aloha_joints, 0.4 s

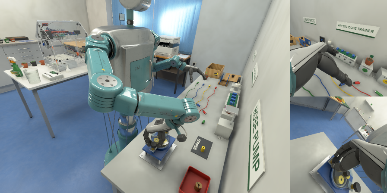R joints 77 41 -92 84 99 -107 -147, 392 -285 110, 0 0 -100, -98 -20 0, 22, tips 15 27 125, 24 65 126, 6 64 126. L joints -24 23 20 144 13 -56 79, 395 343 202, 66 -40 -63, -59 -80 -11, 96, tips 15 12 123, 21 -106 124, 4 -106 125. Torso joints 389. Base. Camera 572 -658 575, -46 74 -49, 83 55 4
[-0.420, 0.403, 0.342, 2.509, 0.219, -0.983, 1.377, 1.00, 0.015, 0.012, 0.123, 0.021, -0.106, 0.124, 0.004, -0.106, 0.125, 1.352, 0.721, -1.608, 1.472, 1.721, -1.868, -2.559, 0.23, 0.015, 0.027, 0.125, 0.024, 0.065, 0.126, 0.006, 0.064, 0.126, 0.389, 0.000, 0.000, 0.000]

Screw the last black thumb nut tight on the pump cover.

[-0.421, 0.403, 0.343, 2.511, 0.219, -0.983, 1.377, 1.00, 0.015, 0.012, 0.123, 0.021, -0.106, 0.124, 0.004, -0.106, 0.125, 1.320, 0.761, -1.552, 1.430, 1.803, -1.813, -2.384, 0.06, 0.016, 0.040, 0.121, 0.023, 0.058, 0.124, 0.006, 0.060, 0.124, 0.389, 0.000, 0.000, 0.000]
